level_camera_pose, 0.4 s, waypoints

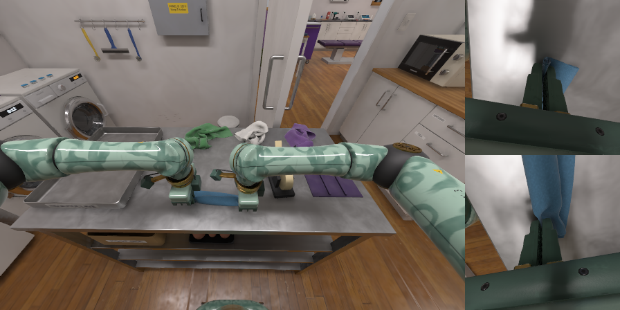R 39 457 238, 0 100 5, 0 -5 100, 3. L -134 457 254, 1 100 4, -1 -4 100, 4. Base. Head 0 45. Camera 477, 0 71 71, 100 0 0
R510614309500600505500495600003 L466614313501600504499496600004 B500500500 E500500

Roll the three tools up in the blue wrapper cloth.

R510614309500600505500495600000 L466614313501600504499496600003
